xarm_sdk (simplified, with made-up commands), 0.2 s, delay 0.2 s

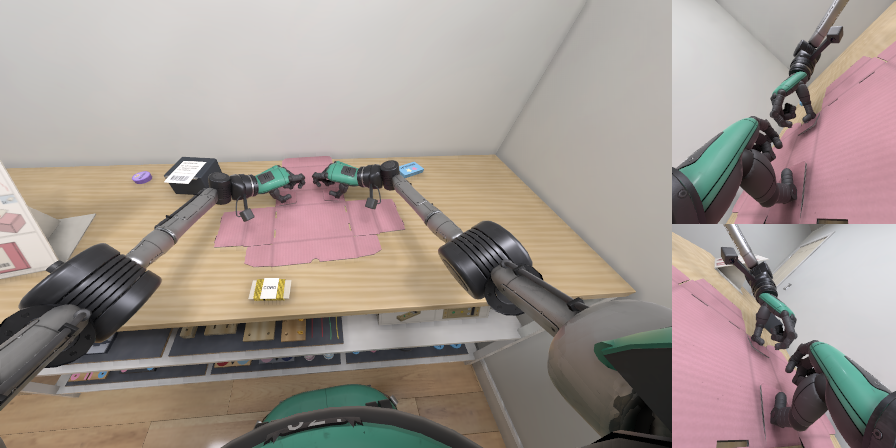R 679 -59 26, 37 46 -81, 27 78 57, 19, tips 16 23 106, 17 70 107, 6 44 74, -10 40 66, -22 39 60. L 678 27 27, 36 -48 -80, -24 78 -58, 19, tips 16 -23 107, 17 -70 107, 6 -44 74, -10 -40 66, -21 -39 60. Base. Head -8 43. Camera 113 -12 488, 66 -11 -74, -14 -99 1
right.set_servo_cartesian([679.1, -59.4, 26.3, 144.9, 9.3, 154.5])
right.set_gripper_position(167)
right.move_thumb(16.4, 22.8, 106.3)
right.move_index(17.1, 69.8, 107.2)
right.move_middle(6.2, 43.6, 74.4)
right.move_ring(-10.2, 40.2, 66.4)
right.move_little(-21.7, 38.8, 60.0)
left.set_servo_cartesian([677.8, 27.4, 27.0, -144.3, 9.7, -156.3])
left.set_gripper_position(169)
left.move_thumb(15.7, -22.9, 106.9)
left.move_index(16.9, -70.4, 107.5)
left.move_middle(6.2, -43.5, 74.2)
left.move_ring(-9.7, -40.4, 65.9)
left.move_little(-21.5, -39.4, 59.6)
base.move(0.0, 0.0, 0.0)
head.move(-8.3, 43.2)

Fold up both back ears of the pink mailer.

right.set_servo_cartesian([676.3, -71.8, 49.2, 146.9, 8.9, 156.7])
right.set_gripper_position(158)
right.move_thumb(17.0, 24.0, 106.3)
right.move_index(17.0, 69.6, 107.4)
right.move_middle(6.2, 43.6, 73.8)
right.move_ring(-10.4, 40.2, 65.5)
right.move_little(-20.9, 38.8, 59.3)
left.set_servo_cartesian([675.5, 40.7, 52.8, -146.8, 9.5, -158.3])
left.set_gripper_position(167)
left.move_thumb(16.9, -23.8, 105.9)
left.move_index(16.3, -69.6, 107.4)
left.move_middle(6.4, -43.6, 73.7)
left.move_ring(-9.7, -40.5, 66.1)
left.move_little(-21.3, -39.4, 59.6)
base.move(0.4, 0.1, 0.0)
